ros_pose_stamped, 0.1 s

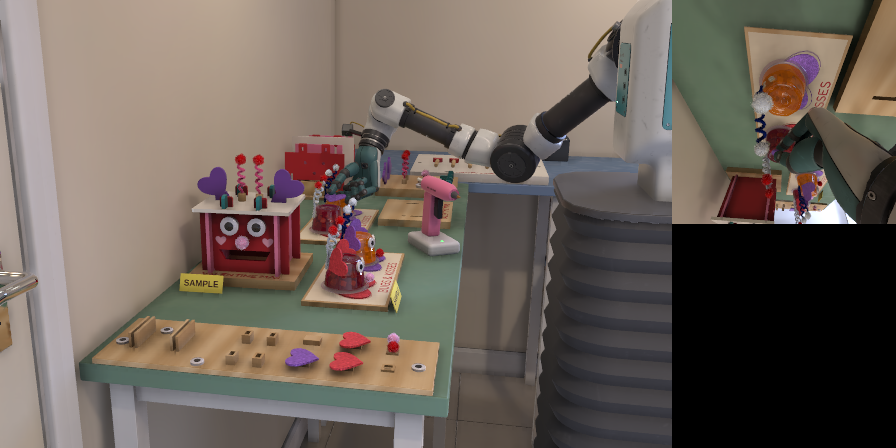R 596 -301 78, 52 81 -26, -24 -16 -96, 0, tips 15 38 125, 17 51 125, 7 44 68, -10 40 60, -21 40 54. Base. Camera 293 1202 434, 19 -95 -27, -98 -20 0
pose: {position: {x: 0.5963, y: -0.3014, z: 0.0779}, orientation: {x: -0.749, y: 0.267, z: -0.136, w: 0.591}}
gripper: {position: 0.0000}
thumb: {thumb_x: 0.0147, thumb_y: 0.0380, thumb_z: 0.1249}
index: {index_x: 0.0167, index_y: 0.0506, index_z: 0.1253}
middle: {middle_x: 0.0065, middle_y: 0.0438, middle_z: 0.0677}
ring: {ring_x: -0.0098, ring_y: 0.0402, ring_z: 0.0600}
little: {little_x: -0.0213, little_y: 0.0403, little_z: 0.0541}
base: {forward: 0.0000, left: 0.0000, turn_left: 0.000}

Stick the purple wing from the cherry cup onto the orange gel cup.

pose: {position: {x: 0.5818, y: -0.3323, z: 0.0900}, orientation: {x: -0.795, y: 0.231, z: -0.202, w: 0.523}}
gripper: {position: 0.0005}
thumb: {thumb_x: 0.0157, thumb_y: 0.0450, thumb_z: 0.1229}
index: {index_x: 0.0167, index_y: 0.0506, index_z: 0.1243}
middle: {middle_x: 0.0065, middle_y: 0.0438, middle_z: 0.0664}
ring: {ring_x: -0.0098, ring_y: 0.0412, ring_z: 0.0597}
little: {little_x: -0.0208, little_y: 0.0405, little_z: 0.0540}
base: {forward: -0.0001, left: 0.0001, turn_left: 0.000}
